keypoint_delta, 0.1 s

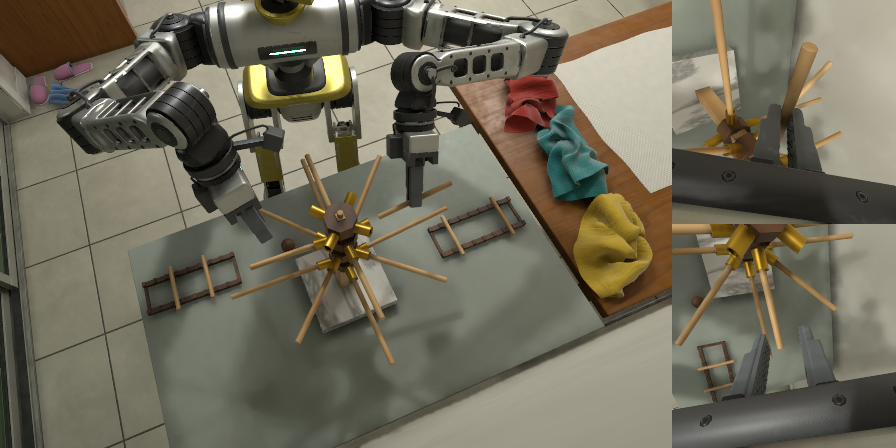R -139 604 274, 28 92 -27, 43 -36 -83, 30. L 109 690 362, 3 73 -69, 13 -68 -72, 9. Base. Camera 1005, -4 91 42, 100 4 0

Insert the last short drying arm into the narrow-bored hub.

R500500500500500500500500500 L494502497499507507502495495
